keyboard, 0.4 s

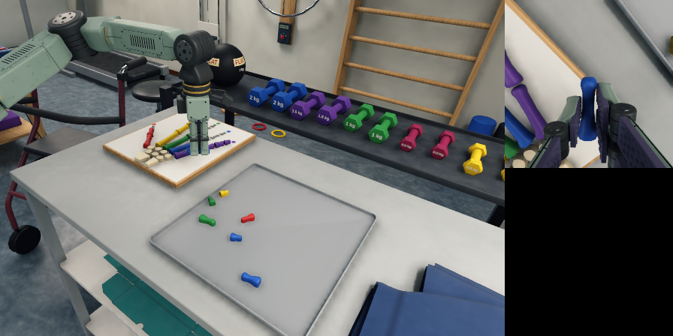R -117 426 729, 0 100 -1, 20 0 -98, 14. Base. Camera 511, 3 55 83, 100 -5 0

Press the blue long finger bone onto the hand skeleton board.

> a8 f10 w98 q21 x13
